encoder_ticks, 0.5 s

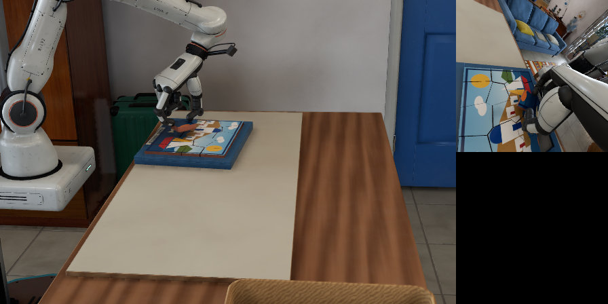R joints -25 17 98 -55 123 120, 476 109 72, 0 -2 -100, -71 -70 1, 24, tips 23 35 156, 25 96 157, 9 64 89, -15 60 80, -31 60 72. Torso joints 385. Base. Camera 861 -1649 697, -13 92 -37, 99 13 -3
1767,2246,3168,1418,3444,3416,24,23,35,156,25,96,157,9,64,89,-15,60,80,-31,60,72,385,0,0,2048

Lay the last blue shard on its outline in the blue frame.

1580,2239,3195,1385,3358,3336,9,25,51,150,27,82,151,9,64,89,-15,60,79,-30,59,72,385,0,0,2048
